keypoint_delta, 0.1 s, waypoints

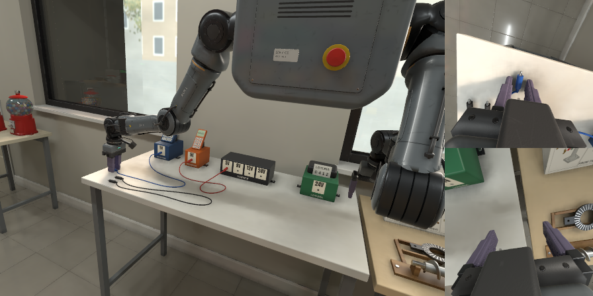R 516 369 730, 8 98 19, 91 0 -41, 94. L -469 468 1054, -8 100 2, 33 0 94, 28. Base. Camera 1284, 2 30 95, 100 -7 0

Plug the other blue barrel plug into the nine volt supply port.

R500499500 L500500500490499475508500528 B500500499
